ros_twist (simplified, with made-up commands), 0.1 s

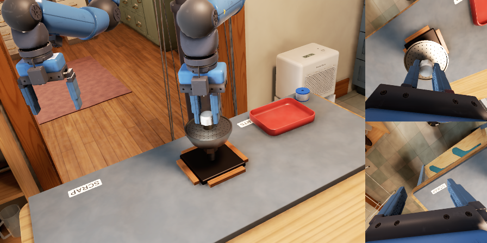R 541 -372 193, 0 0 -100, 0 100 0, 94. L 613 -16 154, 0 0 -100, 25 97 0, 31. Base. Camera 1269 -39 561, -85 -4 -53, 3 99 -13

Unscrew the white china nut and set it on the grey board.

right_twist: {linear: {x: 0.000, y: 0.000, z: 0.000}, angular: {x: 0.00, y: 0.00, z: 0.00}}
right_gripper: {position: 0.094}
left_twist: {linear: {x: 0.000, y: 0.000, z: 0.000}, angular: {x: 0.00, y: 0.00, z: 2.29}}
left_gripper: {position: 0.025}
cmd_vel: {linear: {x: 0.000, y: 0.000}, angular: {z: 0.00}}
